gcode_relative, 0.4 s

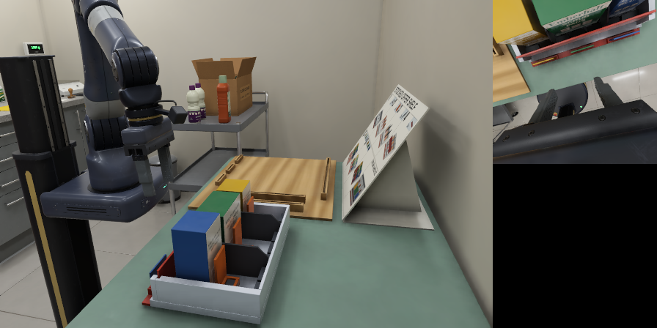R 356 -302 999, 9 0 -100, -5 -100 0, 68. Base. Camera 667 -911 1254, -20 93 -32, 98 20 -3

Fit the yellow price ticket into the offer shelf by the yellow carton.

G91 G1 X-32.9 Y-35.7 Z25.5 A0.2 B3.8 C0.0 S68.0
